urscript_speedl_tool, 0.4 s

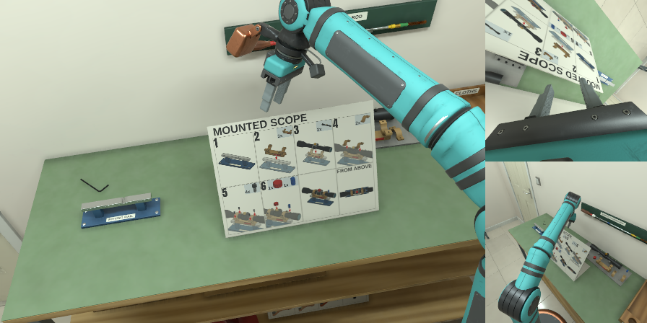R 30 597 773, -31 95 -9, -56 -26 -79, 50. Base. Camera 1757, -5 72 70, 100 7 0

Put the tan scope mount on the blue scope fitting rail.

speedl(in_tool([0.044, -0.075, -0.017, -0.66, 0.11, -1.00]), a=5)
rq_move(162)
set_base([0.000, 0.000, 0.000])
